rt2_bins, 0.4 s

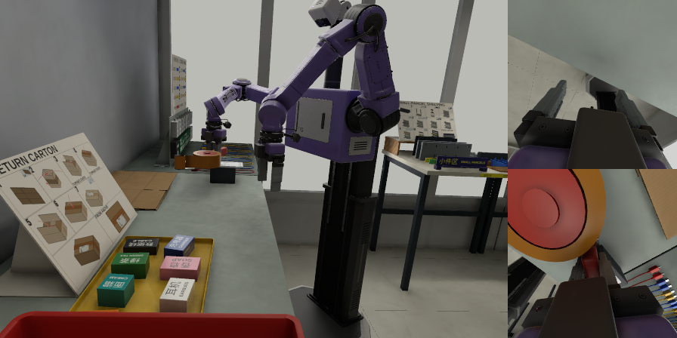R 389 -300 122, 0 0 -100, 57 -82 0, 26. L 413 160 152, 0 0 -100, -18 -98 0, 94. Base. Camera 945 953 438, -50 -83 -25, -86 50 5

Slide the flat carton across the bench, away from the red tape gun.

0 128 128 128 128 128 128 211 128 129 128 128 128 128 1 128 128 104
